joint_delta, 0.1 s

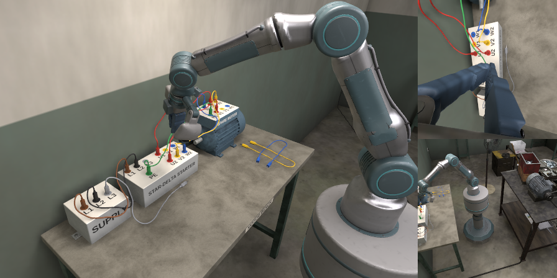R joints -44 27 89 -25 53 -28, 543 377 270, 39 -8 -92, -92 7 -40, 0. Torso joints 179. Base. Camera -196 765 731, 70 -50 -52, -56 -83 4

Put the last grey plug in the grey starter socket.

R460528485464509421500 B500500500
